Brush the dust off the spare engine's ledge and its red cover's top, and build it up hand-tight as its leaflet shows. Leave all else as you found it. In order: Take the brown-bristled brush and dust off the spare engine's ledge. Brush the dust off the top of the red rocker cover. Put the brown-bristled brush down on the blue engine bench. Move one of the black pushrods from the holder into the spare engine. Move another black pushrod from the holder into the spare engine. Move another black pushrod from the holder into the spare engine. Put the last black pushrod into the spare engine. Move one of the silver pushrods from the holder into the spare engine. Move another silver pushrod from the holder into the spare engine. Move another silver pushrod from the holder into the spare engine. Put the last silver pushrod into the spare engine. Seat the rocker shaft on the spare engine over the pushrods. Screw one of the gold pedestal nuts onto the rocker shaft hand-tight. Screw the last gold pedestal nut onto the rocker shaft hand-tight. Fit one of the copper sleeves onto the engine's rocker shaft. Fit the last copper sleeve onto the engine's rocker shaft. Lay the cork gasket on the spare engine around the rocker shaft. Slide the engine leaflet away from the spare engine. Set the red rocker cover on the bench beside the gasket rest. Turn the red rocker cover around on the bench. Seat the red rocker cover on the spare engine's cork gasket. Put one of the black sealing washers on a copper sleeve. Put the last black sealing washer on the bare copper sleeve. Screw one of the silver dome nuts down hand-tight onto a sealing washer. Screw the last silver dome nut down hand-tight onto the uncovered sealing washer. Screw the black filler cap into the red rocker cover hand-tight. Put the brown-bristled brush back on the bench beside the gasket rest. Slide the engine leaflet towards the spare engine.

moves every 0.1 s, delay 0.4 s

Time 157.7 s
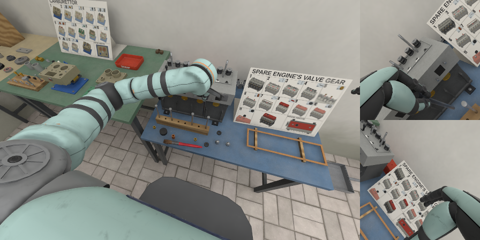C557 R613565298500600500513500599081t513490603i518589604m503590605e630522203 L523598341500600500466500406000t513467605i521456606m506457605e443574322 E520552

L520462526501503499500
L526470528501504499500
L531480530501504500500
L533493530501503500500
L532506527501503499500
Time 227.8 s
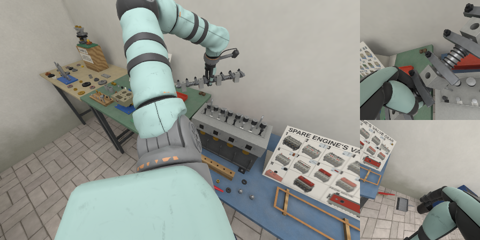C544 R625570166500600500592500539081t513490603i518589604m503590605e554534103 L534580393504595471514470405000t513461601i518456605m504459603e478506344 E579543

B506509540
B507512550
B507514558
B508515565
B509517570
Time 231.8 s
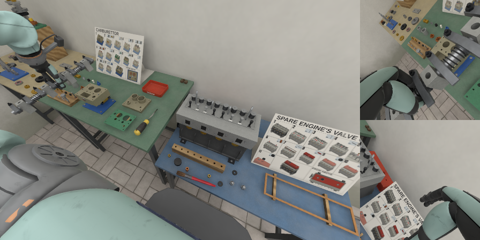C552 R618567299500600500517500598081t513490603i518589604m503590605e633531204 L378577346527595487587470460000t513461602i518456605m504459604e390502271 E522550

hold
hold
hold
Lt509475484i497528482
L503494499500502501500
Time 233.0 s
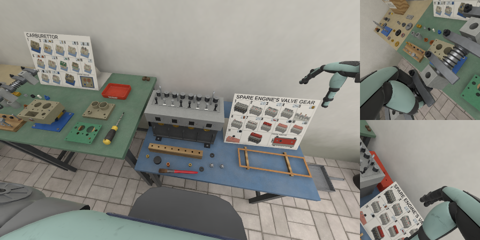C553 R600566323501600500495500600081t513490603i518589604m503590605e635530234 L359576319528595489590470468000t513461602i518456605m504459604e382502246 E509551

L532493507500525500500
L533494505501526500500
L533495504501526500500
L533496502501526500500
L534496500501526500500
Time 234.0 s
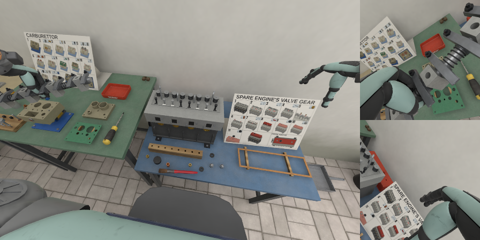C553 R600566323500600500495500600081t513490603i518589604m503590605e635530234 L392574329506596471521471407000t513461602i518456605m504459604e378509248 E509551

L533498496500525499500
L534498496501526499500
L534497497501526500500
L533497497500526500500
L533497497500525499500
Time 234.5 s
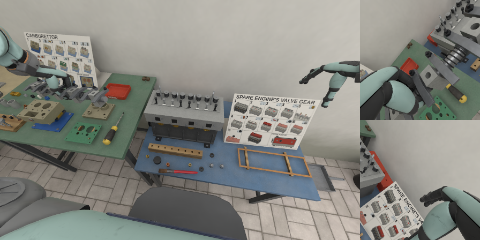C553 R600566323500600500495500600081t513490603i518589604m503590605e634530234 L409576328492595471473470408000t513461602i518456605m504459604e375515254 E509551

L533497498501525499500
L534497498501526499500e505521529
L534497498500526499500
L533497499500526500500
L533497500500525500500
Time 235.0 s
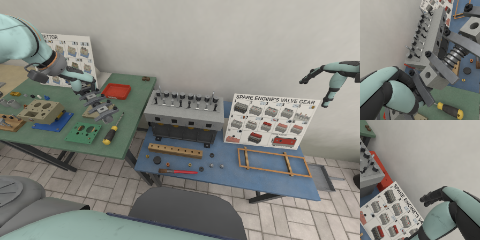C553 R600566323500600500495500600081t513490603i518589604m503590605e634530234 L427577327479596479432470433000t513461602i518456605m504459604e374525265 E509551

L532497501500525499500
L532497501501526499500
L532498502501526499500
L532499502500526499500t509475485i497529481m499502499
L531499503501525499500
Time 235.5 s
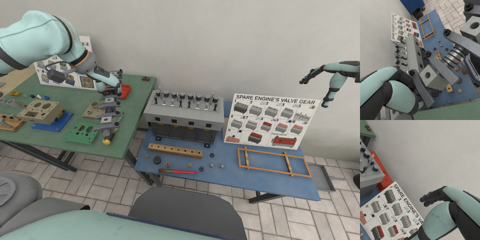C553 R600566323500600500495500600081t513490603i518589604m503590605e634530233 L445578328472595491408470474000t513461602i518456605m504459604e379538282 E509551

L530500504501525499500
L529502505500525499500m500501500
L529504506500526499500
L528505506501526499500
L527506507501525499500
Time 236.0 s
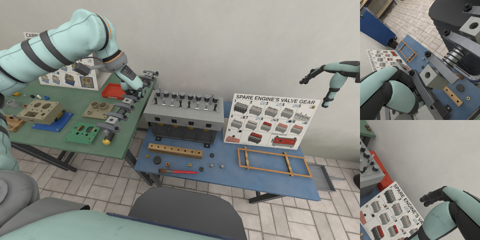C553 R600566323500600500495500600081t513490603i518589604m503590605e634530233 L462580331472596506407471522000t513461602i518456605m504459604e392546299 E509551

L525507508501525499500
L524509508501526499500
L523510509501526499500
L522511510501525500500
L521512510501525500500
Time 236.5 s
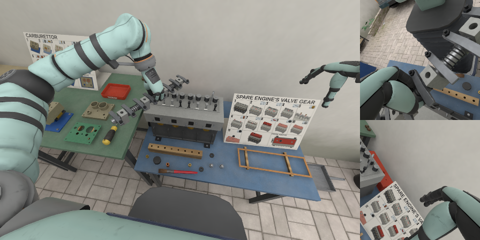C553 R599566323500600500495500600081t513490603i518589604m503590605e634530233 L478585336479596519429472565000t513461602i518456605m504459604e410552311 E509551

L519514510500526499500
L518514511501526499500
L518515511501525499500
L517515511501524500500
L514515510501517500500
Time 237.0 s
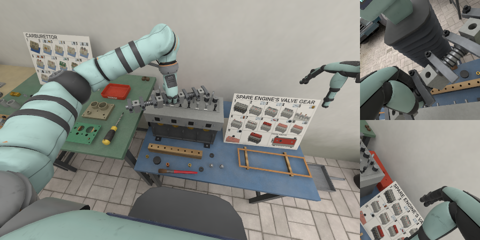C553 R599566323500600500495500600081t513490603i518589604m503590605e634530233 L491594342491596527469472591000t513461602i518456605m504459604e429557317 E509551

L510512507501509499500e526513496
L504504503501504500500e514509496
Le505501499
L497495498
hold
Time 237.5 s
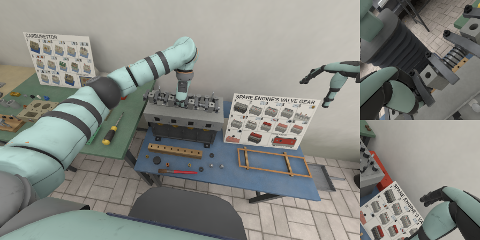C553 R599566322500600500495500600081t513490603i518589604m503590605e633530233 L502606350504596528512472595000t513461602i518456605m504459604e448562317 E509551

hold
L499496498499499499500
L499503498497498497500
L498511498494497495500
L497513498495497495500
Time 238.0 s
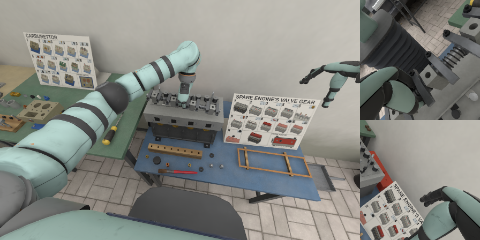C553 R599566322500600500495500600081t513490603i518589604m503590605e634530233 L504608351505596529515471595000t513461602i518456605m504459604e452565316 E509551

L497511498498498497500
L499508498
L499505497
L499502497
L499505498499500500500t507481490i497523487
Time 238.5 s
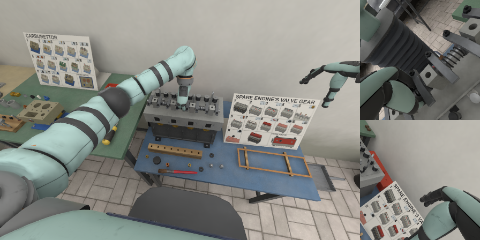C553 R599567323500600500495500600081t513490603i518589604m503590605e633530233 L503614351509597523510477597000t513461602i518456605m504459604e452570314 E509551

Lt502493498i499508497
L498498498t500501500i500499500m500499500
Lt500501500i500499500m500498500
Lt500501499i500499499m500497500
Lt500502499i500498499m500496500
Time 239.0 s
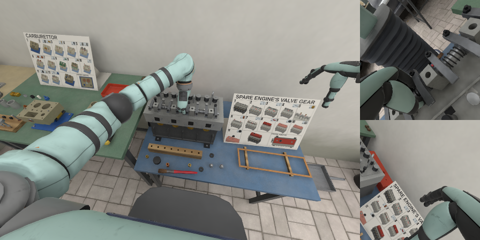C553 R599566323500600500495500600081t513490603i518589604m503590605e633530233 L504620351510597522509477597000t513461602i518457605m504459604e453573313 E509551

Lt500505501i500496500m500492501
L498498498501500500500t500507502i500494500m500489501
Lt500507503i500494501m500489502
Lt500506502i499495501m499492501
Lt500507501i499494501m499493501
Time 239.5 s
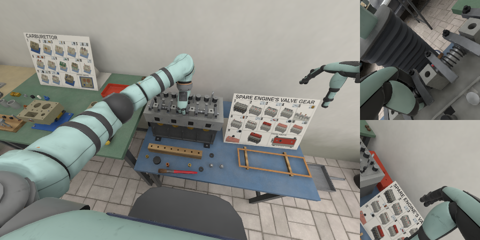C553 R599567323500600500495500600081t513490603i518589604m503590605e633530233 L504620351510597521509478597000t513463601i518454605m504458604e454573313 E509551

L498497499i499494500m500498500
L498496499t500504500i500494500m500501500
L498495498t500505500i500493500m500499500
L498494498i501494500
L498494498t500506500i501494500m500496500
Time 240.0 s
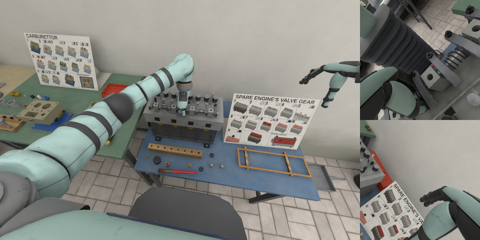C553 R599566323500600500495500600081t513490603i518589604m503590605e633530233 L504620351510597522509477597013t513472604i517447605m503444605e453573313 E509551

L498492498i501500500
L498484497i500502500
L498476496
L498476496
L498480497i500501500
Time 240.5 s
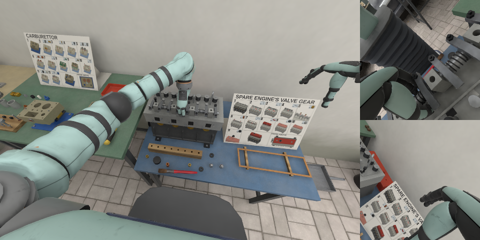C553 R599566323500600500495500600081t513490603i518589604m503590605e633530233 L503618351510597522509477597026t513478604i518437605m503442606e452572314 E509551

L498488498
L499495499
hold
hold
hold
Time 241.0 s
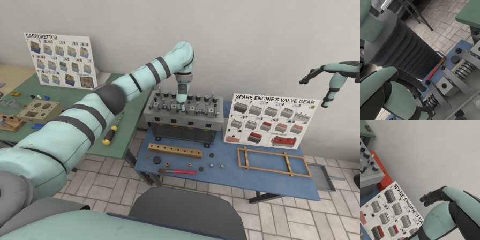C553 R599566323500600500495500600081t513490603i518589604m503590605e634530233 L503608350510597522509477597029t513481604i518439605m503440605e449566316 E509551

hold
L498499498
L496500498
hold
hold
R499499497 L498497499500499500500t500501500i500499500m500499500
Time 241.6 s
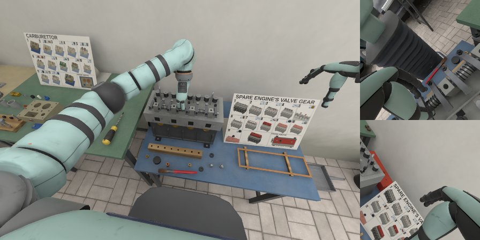C553 R599566323500600500495500600081t513490603i518589604m503590605e633530233 L503607350510597522509477597029t513481604i518440605m503440605e449566316 E509551

R499502488 L497492500499492499500t500505500i500495500m500495500
R498505480t500502501i500498501m500497500 L496486501499484498500
R496505483t500508501i500492501m500492500 L495485500499479498500i500497500
R492503491500501500500t500511501i500489501m500488500 L494486501499476497500
R483505502t500513500i500488500m500488500 L493487503499475497500
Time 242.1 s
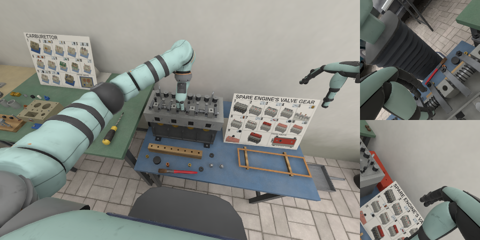C553 R599567322500600500495500600081t513490603i518589604m503590605e634530233 L502607349510597522509477597029t513481604i518440605m503440605e448566316 E509551

R474509511499502500500t500512500i500489500m500488500 L492487503498475497500
R466515516499503500500t500512500i500489500m500488500 L492488503498474496500
R460518517500504500500t500503500i500499500m500498500 L492488503499474497500
R457519517501504500500t500508500i500496500m500498500 L492488503499475497500
R457519516501504500500t500502500i500498500m500498500 L491487502499475497500
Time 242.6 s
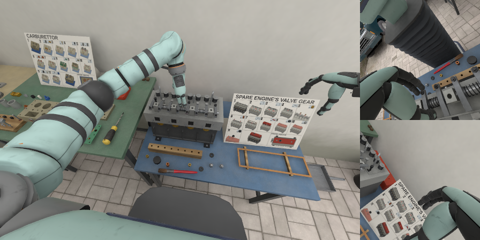C553 R596570318500600500496500600066t513500605i518578605m503579605e634529230 L500600351504597523469479593038t513486604i518436605m503435606e440564317 E509551

R458520516501504500500t500504500i500495500m500495500 L490488501498474497500
R459521516501503500500t500502500i500496500m500495500 L490490501498474496500
R460522517500503500500t500506500i500496500m500499500 L489491502499475496500
R460523518500504500500t501514498i500491499m500496499 L488492502499475497500e482504493
R461523518501504500500t500502500i500498500m500498500 L487494501498475497500e482505492
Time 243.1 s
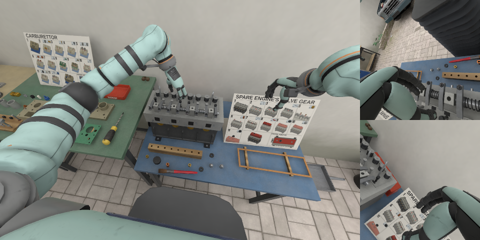C553 R575581327500600499503501600045t513512605i518569606m503570605e630541254 L496594353498598521427484566038t513486604i518436605m503435606e428565315 E509551

R462524517501504500500t500496500i500501500m500499500 L486496501499475497500
R462523516501503500500 L486499500499475497500
R464522515501503500500 L487500500498474497500
R472518512i500501500 L487502500498474497500
R481512508500501501500 L488503500499475497500
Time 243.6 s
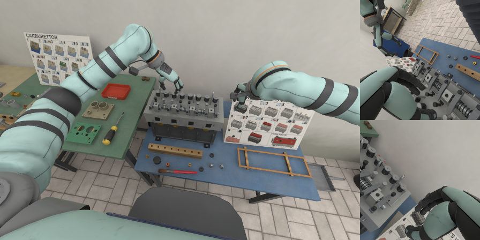C553 R553594337500600499511501599029t513521604i518561605m504564605e615553276 L490590354495598517403491523038t513486604i518436605m503435606e416566311 E509551

R492506503 L489505499499475498500
L490506499499475498500
R501499498501500500500 L491507500499475497500e492507492
L492508500499474497500
L492509500499474497500
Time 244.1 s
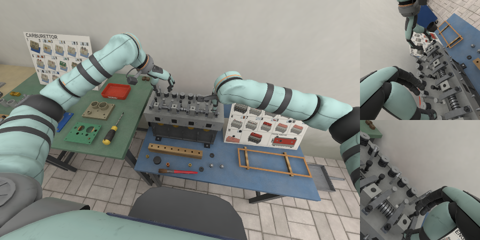C553 R536605345501600499515501599038t513514604i518564605m504565605e599561287 L483591355494599511404497473038t513486604i518436605m503435606e406567305 E509551

L493510500499474497500
L494511499498475498500
L494512499498475498500
L495511499499474497500
R501498499 L496511499499475497500
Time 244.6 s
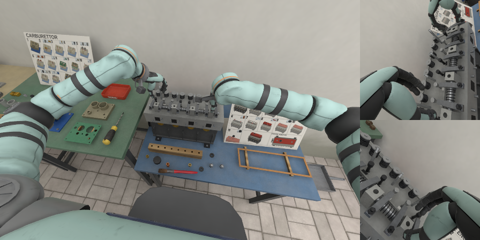C553 R535606345500600500516500599038t513514604i518564605m504565605e598561288 L477596355495600505428500430038t513486604i518436605m503435606e400569301 E509551

L498510499499480498500
L499508499500485499500
L499503499500491500500
hold
L500499499500500500500
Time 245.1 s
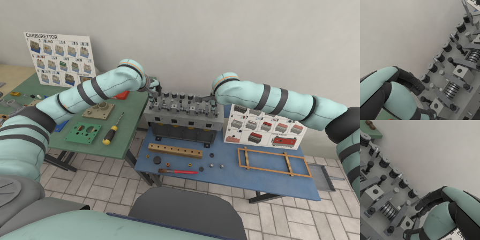C553 R535606346500600500516500599038t513514604i518564605m504565605e598561288 L474603355499600500470500405038t513486604i518436605m503435606e401572300 E509551

hold
hold
hold
L501498499
R501499499 L502498499
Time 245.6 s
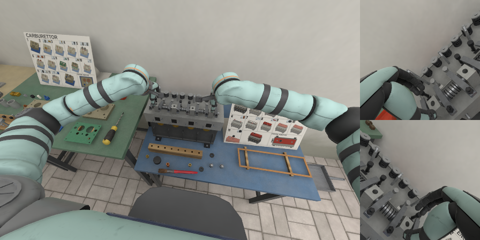C553 R535606346500600500516500599038t513514604i518564605m504565605e598561288 L473606355500600500484500401038t513486604i518436605m503435606e402574300 E509551

R502499498 L503498498
hold
hold
hold
R499508498 L499507498
R498516498 L498516497
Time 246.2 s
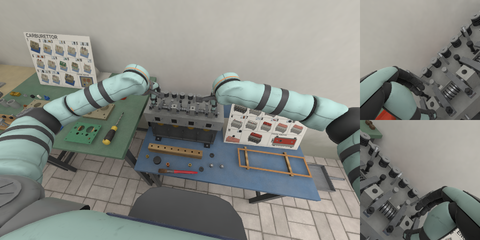C553 R536606345500600500516500599038t513514604i518564605m504565605e599561287 L474606355500600500484500401038t513486604i518436605m503435606e403574300 E509551

R499516498 L499516497
R499512498 L500512498
R500506498 L500506498
hold
hold
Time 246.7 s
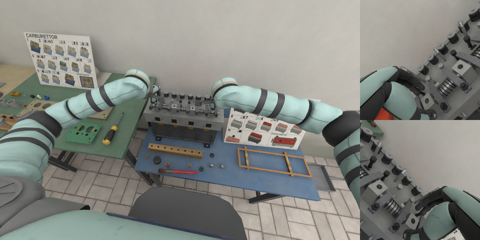C553 R535611345500600500516500599038t513514604i518564605m504565605e598564287 L473611355500600500484500401038t513486604i518436605m503435606e403576299 E509551

Rt500503500i500497500m500497500 Lt500497500i500503500m500503500
Rt500508500i500491500m500492500 Lt500492500i500508500m500509500
Rt500512500i500488500m500488500 Lt500488500i500512500m500513500
Rt500511500i500489500m500489500 Lt500489500i500511500m500511500
Rt500504500i500496500m500495500 Lt500494500i500503500m500501499
Rt500502499i500496499m500499499 Lt500498499i500502499m500502498
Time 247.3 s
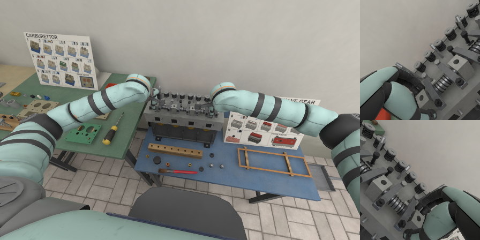C553 R535614345500600500516500599036t513515604i518563605m504563605e598566287 L473613354500600500484500401036t513485604i518437605m503437606e403578298 E509551

R500499498t501511497i500492497m500497498 Lt501490496i499507497m500504497
Rt502518494i499487495m500494497 Lt502483493i499512495m501507497
Rt502520493i499486495m500493497
Rt502520493i499486495m500492497 Lt502482495i500513496m500508498
Lm500508498
hold
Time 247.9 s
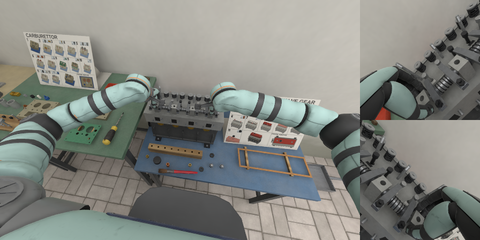C553 R535614345500600500516500599020t513523604i518555606m503555605e598566286 L473614354500600500484500401020t513477604i518445605m503444605e403578298 E509551

hold
R500489499 L500489499
R499479500 L500479500
R496470505 L497470506
R493464511 L494463511
R496461516 L496461515
R502462518 L502462519
R510465521 L510466522
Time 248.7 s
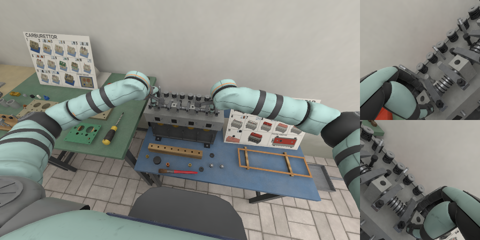C554 R535610345500600500516500599019t513523604i518554605m503555605e598564287 L473610354500600500484500401019t513477604i518446605m504445606e402576299 E509551

R515471523 L515471523
R513485521 L513484521
R507497517 L507496517
R502499509 L502500509
R499498501
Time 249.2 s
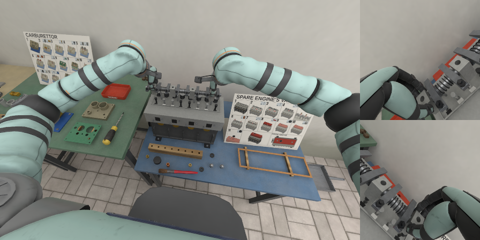C553 R535592355501600500515500599019t513523604i518554605m503555605e595554291 L473592365500600499484499401019t513477604i518446605m504445606e407566306 E509551

hold
R500496497 L500496497501500500500
hold
R501499498500501501500 L502499498
R501503497 L502502498
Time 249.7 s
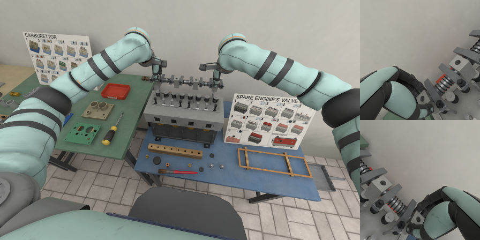C554 R538590363500600499516500599019t513523604i518554605m503555605e592552292 L476589373500600499484499401019t513477604i518446605m504445606e412564309 E509551

R501503497 L501503498
R500501498 L500501498
R500499497 L500499498
hold
hold
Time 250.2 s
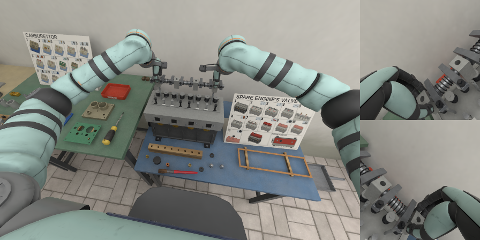C554 R538591363500600500516500599019t513523604i518554605m503555605e592553292 L477591373500600500484500401019t513477604i518446605m504445606e412565309 E509551

hold
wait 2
L500496497
hold
L500496497
hold
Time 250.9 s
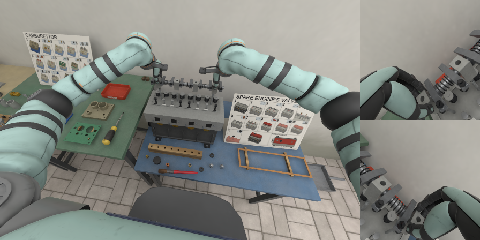C554 R538592363500600500516500599019t513523604i518554605m503555605e592554292 L477592373500600500484500401019t513477604i518446605m504445606e412566309 E509551

hold
R500505497 L500505497
R500515497 L500514497e504514497
R501518498 L501518498e504516496
R501519498 L501520498e503513496
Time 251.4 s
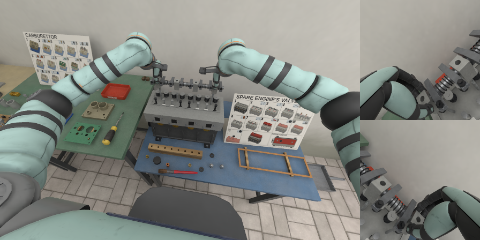C554 R538592363500600500516500599019t513523604i518554605m503555605e592554291 L476592373500600500484500401019t513477604i518446605m504445606e412566308 E509551

R500519497 L500519497e502511496
R500519497 L500518497e502511496
R500516498 L500518497e503510497
R501515498 L501515497e503509497
R501511497 L501511497e503507498
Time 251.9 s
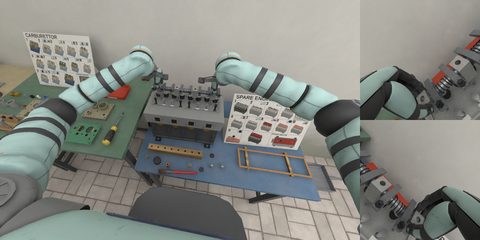C554 R538603363500600500516501599019t513523604i518554605m503555605e592559291 L476603373500600500484500401019t513477604i518446605m504445606e413572306 E509551

R500507497 L500507498e502504499
R500501497 L500502498
hold
hold
L500496498
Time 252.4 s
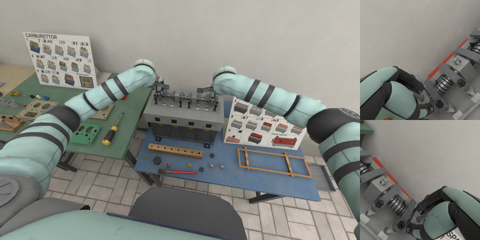C554 R538613363500600500516501599019t513523604i518554605m503555605e591565289 L476613373500600500484500401019t513477604i518445605m504445606e413577304 E509551

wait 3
Rt501520493
Lt502481493i499512496
hold
hold
Lt502482494
L500498498t501491498i500506499m500503499
Lt500500501i500499500m500499500
Lt500501500
Lt500501500i500498500m500498500
Lt500502500i500498500m500498500
Lt500503500i500497500m500496500
Lt500507500i500494500m500491500
Lt500505500m500491500
Lm500491500
Lm500493500
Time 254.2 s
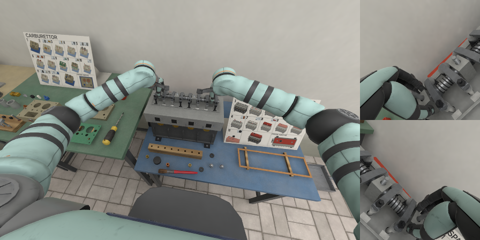C553 R538614363500600500516500599019t513523604i518554605m503555605e591566290 L476613373500600500484500401024t513479605i518442606m504443606e413577304 E509551

hold
Lm500497500
L501493498m500499500
L501484498m499500500
L500475498m500503500
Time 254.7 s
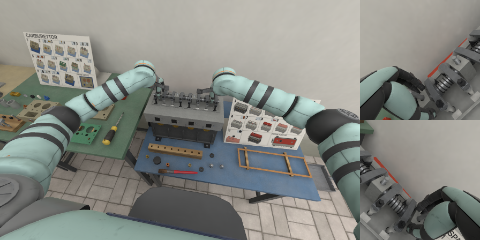C553 R538614363500600500516500599019t513524604i518554605m503555605e591566290 L476613373500600500484500401037t513484605i518437606m504434605e413577304 E509551

L500470498m500504501
L501472498
L501477498m500502500
L500485498
L500492498
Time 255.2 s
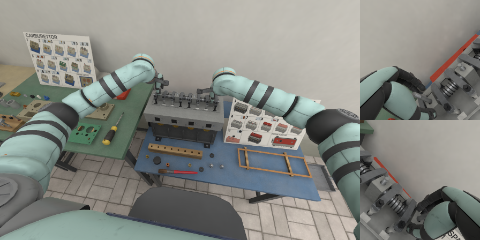C553 R538614363500600500516500599019t513524604i518554605m503555605e591566290 L476606373500600500484500401037t513485605i518437606m503434605e413575305 E509551

hold
hold
hold
Lt500501500i499498500m500501500
Lt499507501i498491501m500510495
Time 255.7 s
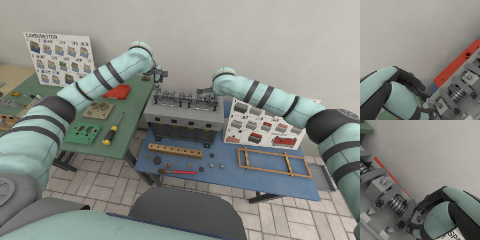C553 R538614363500600500516500599019t513524604i518554605m503555605e591566290 L476598373500600500484500401036t513485605i518437606m503436605e413570307 E509551

Lt500516501i497482501m501523480
Lt500522499i496479499m501525469
Lt500519498i496483497m501516465
Lt500512497i498491497m500506478
Li498496498
Lm500500495
Lt500501500
Li500497499
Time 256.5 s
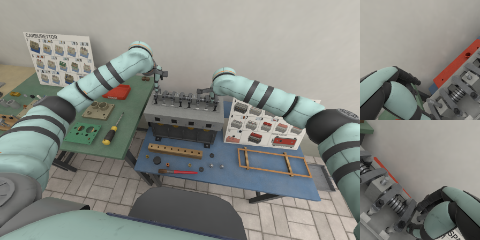C553 R538614363500600500516500599019t513524604i518554605m503555605e591566290 L476598373500600500484500401053t513505605i514415605m504462575e413570307 E509551

hold
hold
R500496498
hold
hold
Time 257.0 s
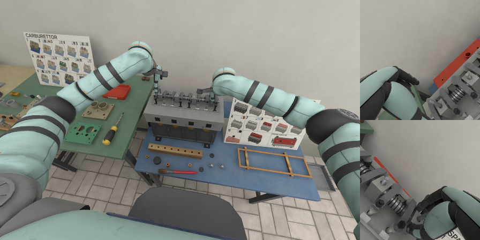C553 R538614363500600500516500599019t513524604i518554605m503555605e591566290 L476598373500600500484500401060t512511603i512414605m505463563e413570307 E509551

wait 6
R500498498t501513496i500490497m501495498 L493492488t500497501i500504501
R500496498t500503500i500498500m500499500 L484488477t500491501i500510501
R500486498t500499500i500501500m500501500 L477495467500498500500t500489501i500512501
R500474498t500499500i500501500m500501500 L473506460500497500500t500488500i500509499
R500467498t500499500i500502500m500502500 L476517458500496500500t500489500i500509499
R504465497t500494500i500507500m500506500 L481527459499496500500t500489500i500511500
